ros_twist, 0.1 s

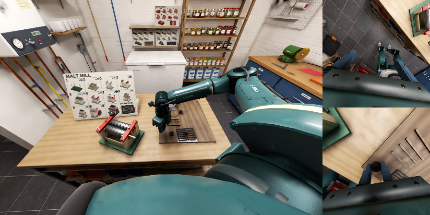R 407 -242 60, -1 -1 -100, 43 -90 1, 26. L 298 271 368, 0 0 -100, 0 -100 0, 110. Base. Head -32 43. Camera 100 -44 562, 62 -39 -68, -53 -85 0

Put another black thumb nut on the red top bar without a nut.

right_twist: {linear: {x: 0.016, y: 0.047, z: 0.152}, angular: {x: 0.02, y: -0.01, z: 0.99}}
right_gripper: {position: 0.000}
left_twist: {linear: {x: 0.000, y: 0.000, z: 0.000}, angular: {x: 0.00, y: 0.00, z: 0.00}}
left_gripper: {position: 0.110}
cmd_vel: {linear: {x: 0.000, y: 0.000}, angular: {z: 0.00}}
head: {pan: 0.00, tilt: 0.00}
